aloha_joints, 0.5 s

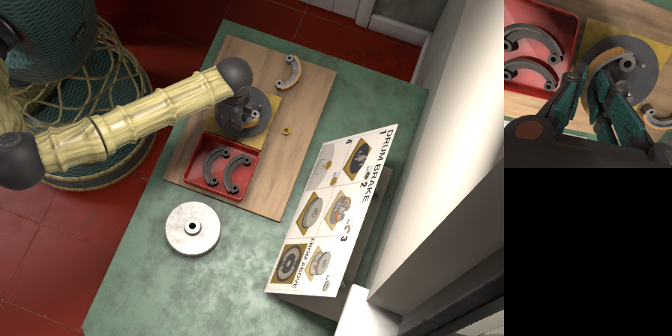R joints 125 27 66 101 -60 -79 53, 708 -17 119, 0 1 -100, -19 98 1, 15. Torso joints 436. Camera 1115 -612 1766, -17 29 -94, 85 53 1
[2.178, 0.475, 1.149, 1.756, -1.054, -1.376, 0.922, 0.14, 0.436]

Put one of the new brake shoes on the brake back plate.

[2.174, 0.473, 1.147, 1.758, -1.057, -1.370, 0.915, 0.00, 0.436]
